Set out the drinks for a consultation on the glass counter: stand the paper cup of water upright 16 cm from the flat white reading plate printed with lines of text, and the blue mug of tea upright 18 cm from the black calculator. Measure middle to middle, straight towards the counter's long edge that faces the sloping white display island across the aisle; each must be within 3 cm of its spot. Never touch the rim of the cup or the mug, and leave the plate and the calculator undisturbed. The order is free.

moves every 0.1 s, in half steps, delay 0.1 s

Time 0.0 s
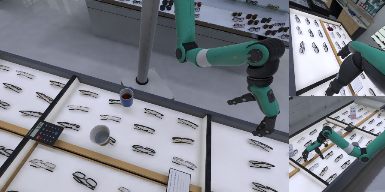C557 R614617307500600500548500412119t521486652i530630654m506630655

hold
R493498496
R482494492499502497500
R464486481501506492500
R446480471500510487500
R426474462500514487500
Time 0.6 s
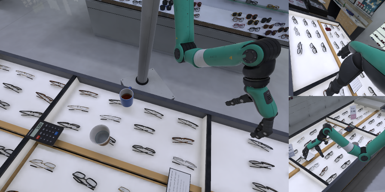C557 R608615304504600500545498411119t521486652i530630654m506630655

R414468456499516485500
R409466452499516483500
R407466451500516481500
R406470453500516481500
R405476457499516483500
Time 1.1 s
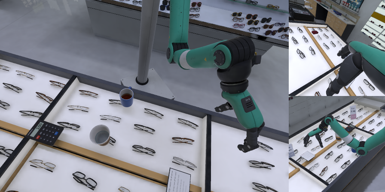C557 R584606290520598498530492405119t521486652i530630654m506630655

R403488469499516483500
R398498478499516483500
R396510488499516485500
R394518496499518485500
R392524499499516483500
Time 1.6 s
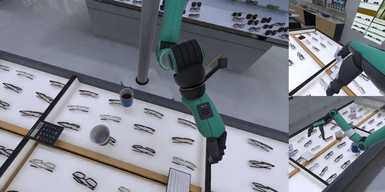C557 R557605283535593494514488402119t521486652i530630654m506630655

R392526501499516483500
R392526501499516483500
R394524502499516483500
R392526501499516483500
R394526502499516483500
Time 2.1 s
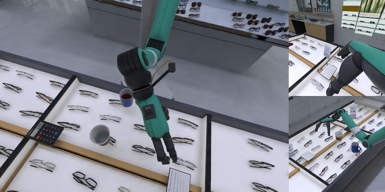C557 R527612283550586487497487401119t521486652i530630654m506630655

R392526499499518483500
R392526499499518485500
R395528505499516485500
R398530508499516485500
R403536513501516485500
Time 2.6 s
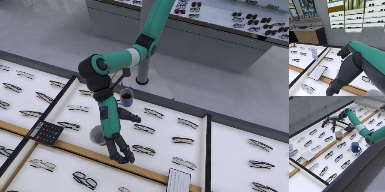C557 R497619283561576479479489403119t521486652i530630654m506630655

R408546522501514485500
R413556532498514487500
R418560538500514487500
R423564541500514487500
R422564543500514487500
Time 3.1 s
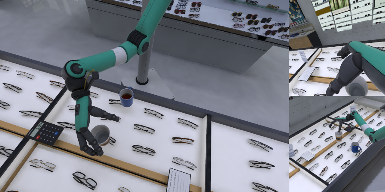C557 R473633290568567470466493406119t521486652i530630654m506630655

R424566544500512487500
R423564541500512487500
R428560539499512489500
R435552535501512492500
R453538526502508494500
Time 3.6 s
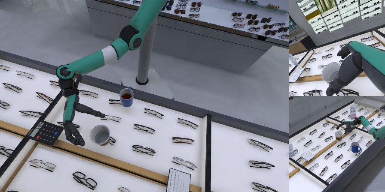C557 R452650301572558462454498411119t521486652i530630654m506630655

R469526517501506496500
R485512508501504498500
R494506504
hold
hold
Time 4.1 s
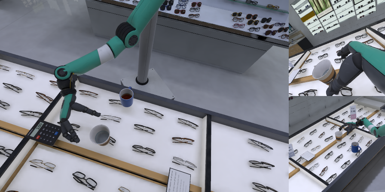C557 R446655304572556459451500413119t521486652i530630654m506630655

R503500499
R508506496t500506501i500494501m500494500
R513514492t500511501i500489501m500488500
R526526486t500511501i500488501m500488500
R539534479t500506500i500496500m500495500
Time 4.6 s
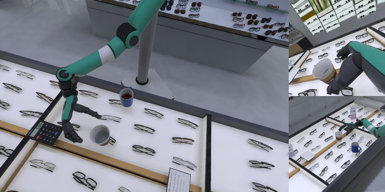C557 R448658303572556459451500413106t522495653i530621655m506622654

R546538476t500505500i500496500m500495500
R544538475i500499500m500499500
R537530477t500506501i500496500m500497500
R529522484t500501500i500501500m500499500
R518514491t500504500i500499500m500498500
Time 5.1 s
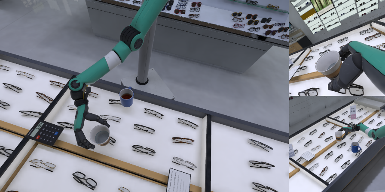C557 R459667296572556460451500413092t522503654i530615655m506616654

R510508495t500498500
hold
hold
Rt500502500i500499500m500497500
Ri500497500m500495500
Ri500496500m500495500
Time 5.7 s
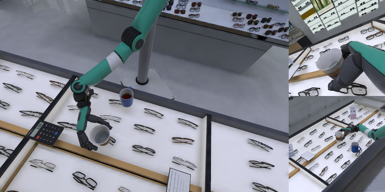C557 R461669295572556459451500413092t521501654i530615655m506614654

Rt500503500m500495500
Ri500496500m500495500
Rt500503500i500496500m500495500
Rt500503500i500496500m500495500
Ri500496500m500495500
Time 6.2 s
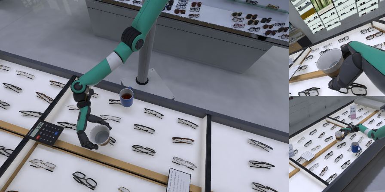C557 R461669295572556459451500413081t522506654i530609655m506606655

Rt500503500i500496500m500495500
Rt500503500i500496500m500495500
Rt500503500i500496500m500501500
Rt500503500i500496500m500502500
Rt500504500i500495500m500502500
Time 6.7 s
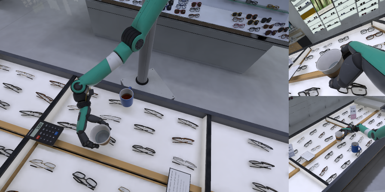C557 R461669295572556459451500413071t522510654i530603655m506600655

Ri500501500
Rt500501500i500499500m500499500
Rt500504500i500497500m500498500
hold
Rt500505500i500495500m500498500
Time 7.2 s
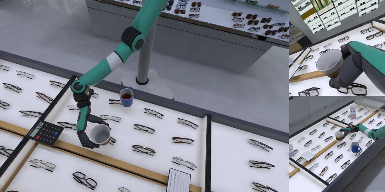C557 R461669295572556459451500413069t522512654i530602655m506601655

Rt500505500m500498500
hold
Rt500506499i500495499m500498499
R500498500
R500494500m500498500
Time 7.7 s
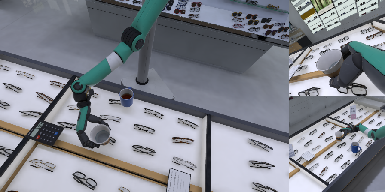C557 R461669295572556459451500413066t521513653i530600655m506599655

R500488500
R500478500
R500470500
R500464500
R500466500t502507500i500494500m500497499
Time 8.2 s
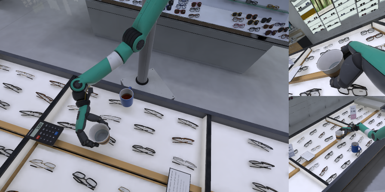C557 R461664295572556459451500413065t521514653i530599654m506598655

R500476500
R500484500
R500492500
hold
hold
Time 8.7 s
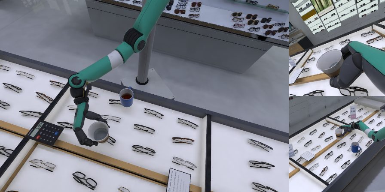C557 R461659295572556459451500413063t521514653i530598655m506597654

R506498500
R515498499
R527500494
R540500494
R553500493
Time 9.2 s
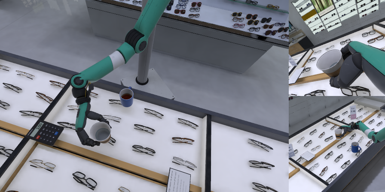C557 R464659295572556459451500413062t521515653i530598655m506597654

R566500491
R578498488
R582498488
R584500488
R587500487
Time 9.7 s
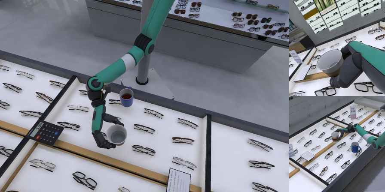C557 R484659292572557459451500413062t522515653i530598655m506597654

R587498487
R584498488
R584500488
R587500487
R587498487
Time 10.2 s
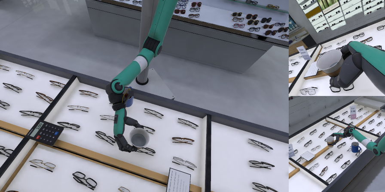C557 R508659289572556459451500413061t522515653i530598655m506597654

R584500488
R584500488
R586502489
R585504486
R584506488
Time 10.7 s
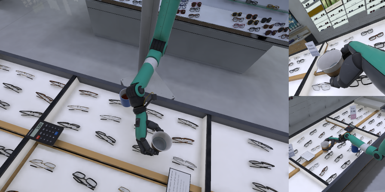C557 R532659286572556459451500413061t522515653i530597655m506597654

R584508488
R582510488
R573512489
R562514491
R548516495
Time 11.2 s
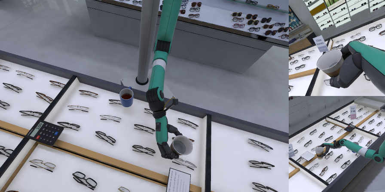C557 R555662283572556459451500413061t522515653i530597655m506597654

R537518496
R524518498
R513516498
R504512499
R500510500
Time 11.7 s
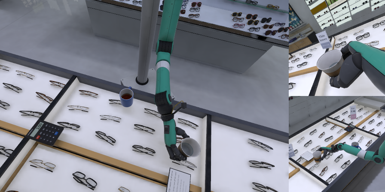C557 R564667282572556459451500413061t522515653i530597655m506597654

R498506499
hold
hold
hold
R500500500t501503500i500498500
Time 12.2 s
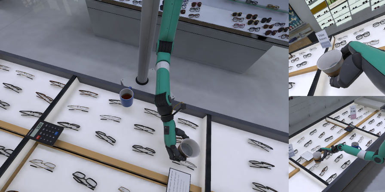C557 R564669282572556459451500413061t522515653i530597655m506597654

Rt501500500i500499500m500499500
Rt500499500i500501500m500501500
Rt500498500i500502500m500502500
Rt500498500i500503500m500503500
Rt500497500i500503500m500504500
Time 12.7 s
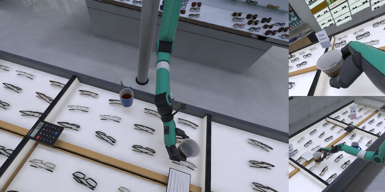C557 R564669282572556459451500413064t521513653i530599655m506597654

Rt500491500i500509500m500510500
Rt500491500i500510500m500511500
Rt500495500
hold
hold
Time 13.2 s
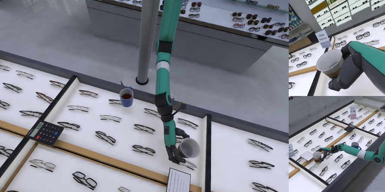C557 R564669282572556459451500413084t521504653i530610655m506609654

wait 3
R497496503t500496500i500505500m500505501
R489492507t500490500i500511500m500511501
R477482513t500487500i500511500m500515500
R466472520t500487499i500511499m500515499
R452460530t500491499m500510500
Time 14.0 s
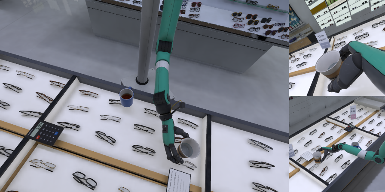C557 R561667283572556459451500413104t521496653i530620655m506620655

R441450537500502500500i500504500m500505500
R440442547500506500500i500504499
R444436553498512499500
R450432559499518497500
R455432563499522497500
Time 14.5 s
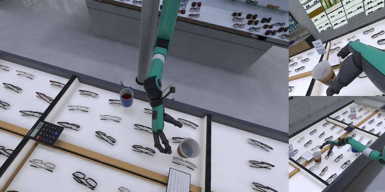C557 R546652294570556455446499416119t521487652i530626655m506630655

R459432566498524499500
R460434567498524499500
R459446573497526497500
R455462578497528497500
R453478581498528499500
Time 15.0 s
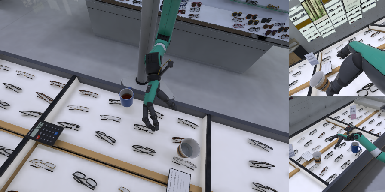C557 R533634313558554438427499431119t521487652i530624655m506630655

R450492585498530499500
R447500588496530499500
R446502590496530499500
R446504590497532497500
R447506588497532497500
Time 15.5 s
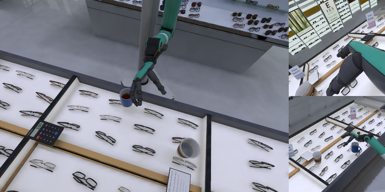C557 R517631336538551423411498455119t521487652i530624655m506630655

R448514584498530499500
R452524581498530499500
R455542576498528499500
R457556570498526499500
R459568564498526499500
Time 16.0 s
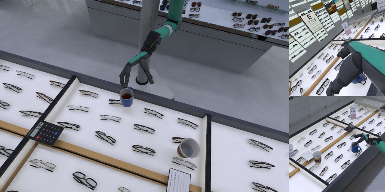C557 R502637359516549414402499481119t521487652i530624655m506630654

R462572561498524499500
R466566556498522499500
R471556547498518499500
R480542533500514500500
R487526521
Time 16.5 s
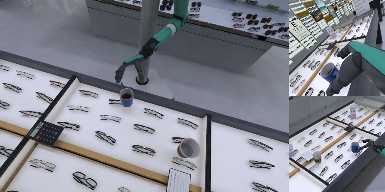C557 R492654374499547412400500501119t521487652i530624655m506630654

R494512511500504500500
hold
hold
hold
R498504493t500507501i500501499m500497500
